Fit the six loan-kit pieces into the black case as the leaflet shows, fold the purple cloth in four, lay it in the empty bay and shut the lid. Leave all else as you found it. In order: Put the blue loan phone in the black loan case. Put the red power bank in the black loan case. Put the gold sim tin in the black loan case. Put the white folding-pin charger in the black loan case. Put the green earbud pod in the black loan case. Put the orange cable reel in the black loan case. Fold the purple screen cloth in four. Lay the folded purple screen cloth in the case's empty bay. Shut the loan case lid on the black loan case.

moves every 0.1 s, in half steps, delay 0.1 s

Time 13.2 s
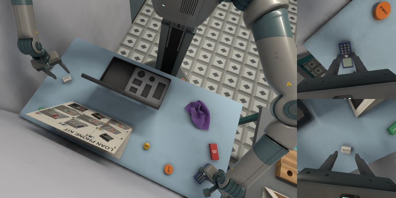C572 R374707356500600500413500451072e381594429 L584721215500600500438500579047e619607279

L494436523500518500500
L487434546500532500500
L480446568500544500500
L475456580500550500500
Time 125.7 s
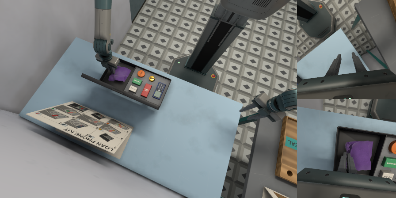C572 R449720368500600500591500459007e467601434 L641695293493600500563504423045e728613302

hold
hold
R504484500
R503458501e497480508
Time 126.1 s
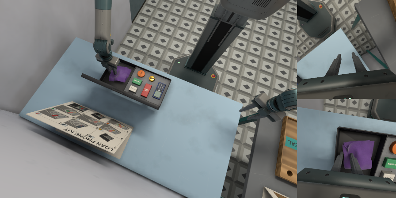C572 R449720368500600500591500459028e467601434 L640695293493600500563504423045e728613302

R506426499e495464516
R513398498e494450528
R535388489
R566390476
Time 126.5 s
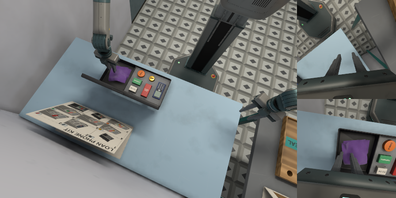C572 R451707368499600500591500459028e466594439 L640695293493600500563504423045e728613302

R595398466
R611406458
R607416463
R590432469e503470474
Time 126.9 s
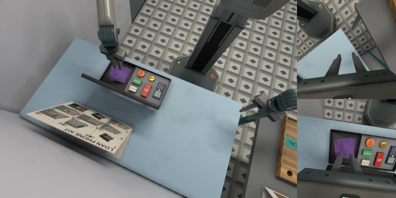C572 R466691361499600500591501459028e466588439 L641695293493600500563504423045e728613302

R564452480
R537472489
hold
hold
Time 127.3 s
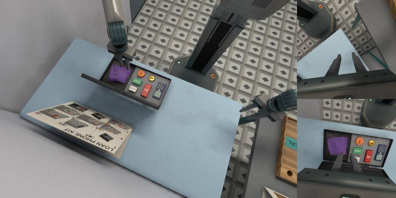C572 R474685359499600500591501459028e466585437 L641695293493600500563504423045e728613302

hold
hold
R500484482500498500540
R498466461500498500540
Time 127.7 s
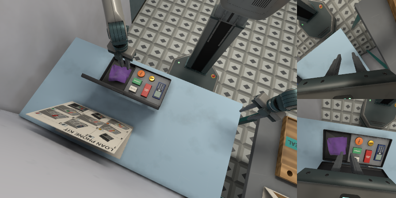C572 R474685358500600500591500459030e466585437 L640695293493600500563504423045e728613302

R497440430500498500540
R497424408500500500523
R496412393
R496408388
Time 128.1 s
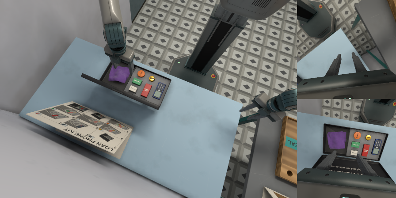C572 R473675345500600500592500460084e468581426 L640695293493600500563504423045e728613302

R495406386e530462394
R496408384e537458390
R495412382498498501500
R495420386
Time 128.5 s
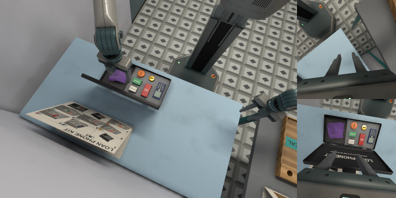C572 R472660326500600500592500460084e473575410 L640695293493600500563504423045e728613302

R496444402
R497470426
R499492458
R499498480
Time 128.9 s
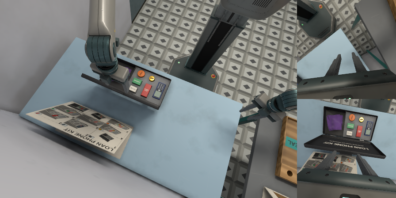C572 R471654312500600500592500461084e478573397 L641695293493600500563504423045e728613302

R500500496
hold
R501498502500500500500
R501498502
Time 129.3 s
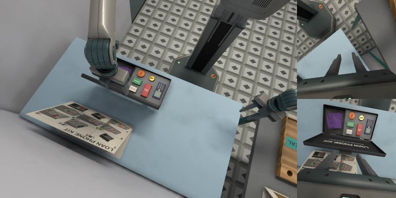C572 R471654312500600500592500461084e479574396 L641695293493600500563504423045e728613302

hold
hold
R502520504
R500540504
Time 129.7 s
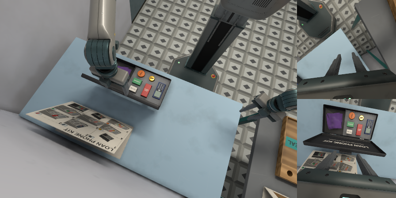C572 R471654311500600500592500461084e479574396 L641695293493600500563504423045e728613302

R500556504
R499554503
R499538503
R501520502
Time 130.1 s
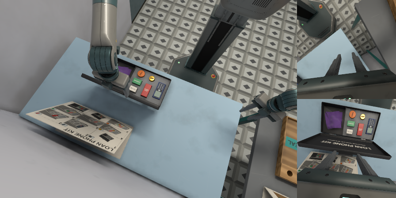C572 R471663312500600500592500461084e479578395 L641695293493600500563504423045e728613302

hold
hold
hold
hold
R501498502500500500473
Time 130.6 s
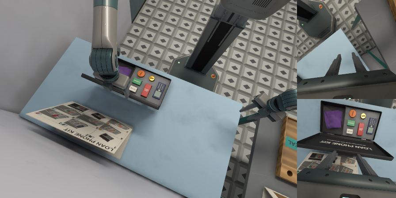C572 R471664312500600500592500461084e479579395 L641695293493600500563504423045e728613302

hold
hold
hold
R509494513498500501500
